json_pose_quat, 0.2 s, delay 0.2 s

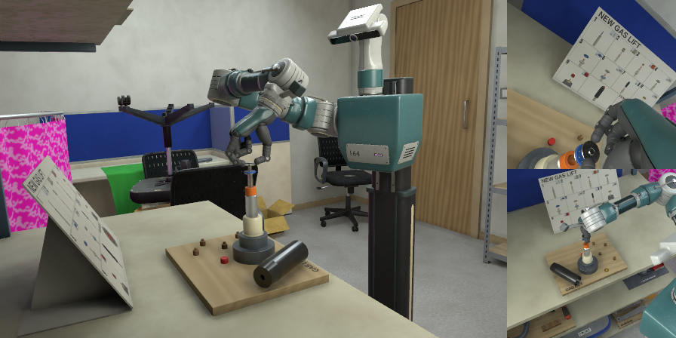R 531 -43 233, 1 0 -100, 87 -50 1, 11, tips 17 29 107, 18 64 108, 6 45 65, -10 42 57, -21 42 52. Camera 1146 587 384, -70 -70 -17, -70 71 -5
{"arm": {"position": [0.531, -0.043, 0.233], "rotation": [0.003, 0.865, 0.502, 0.004], "gripper": 0.011, "thumb": [0.017, 0.029, 0.107], "index": [0.018, 0.064, 0.108], "middle": [0.006, 0.045, 0.065], "ring": [-0.010, 0.042, 0.057], "little": [-0.021, 0.042, 0.052]}}

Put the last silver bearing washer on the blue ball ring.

{"arm": {"position": [0.531, -0.042, 0.222], "gripper": 0.000, "thumb": [0.017, 0.031, 0.105], "index": [0.019, 0.060, 0.106], "ring": [-0.011, 0.043, 0.057], "little": [-0.021, 0.041, 0.052]}}
